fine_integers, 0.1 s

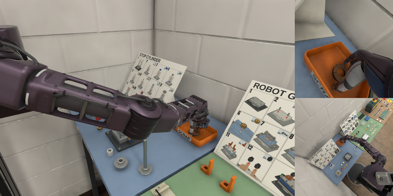R 659 -172 867, -3 8 -100, 93 36 0, 41, tips 12 2 105, 12 76 105, 6 37 62, -9 35 54, -18 33 49. Base. Camera 162 -596 1328, 47 77 -44, 85 -52 -1
65884,-17217,86670,-17411,-25260,-710,4144,1236,250,10461,1222,7601,10523,562,3707,6167,-878,3459,5415,-1840,3301,4903,0,0,0

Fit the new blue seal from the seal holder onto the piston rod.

65911,-17255,89176,-17412,-25264,-711,4171,1232,262,10463,1228,7668,10517,563,3701,6211,-880,3462,5455,-1743,3308,4984,-3,8,-1
